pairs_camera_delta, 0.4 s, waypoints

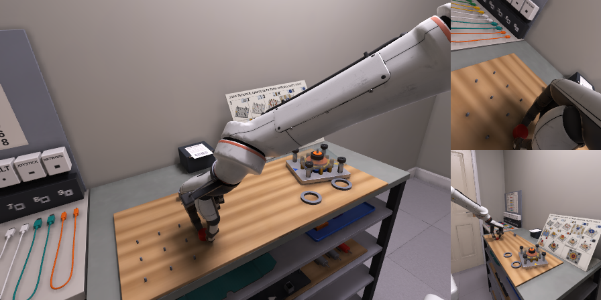R -52 201 591, 8 91 41, -65 -27 71, 10, tips 22 44 176, 22 90 178, 9 62 103, -14 57 92, -30 56 82. Base. Camera 1257, -8 -91 -42

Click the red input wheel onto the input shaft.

position x=+0 y=-18 z=-6 rotation rx=-0.3 ry=+0.7 rz=-0.3 grip=-10 thumb thumb_x=+3 thumb_y=+25 thumb_z=-9 index index_x=+4 index_y=-24 index_z=-8 middle middle_x=+0 middle_y=-1 middle_z=-7 ring ring_x=+0 ring_y=+1 ring_z=-6 little little_x=+1 little_y=+1 little_z=-5 | base forward=+0 left=+0 turn_left=+0.0
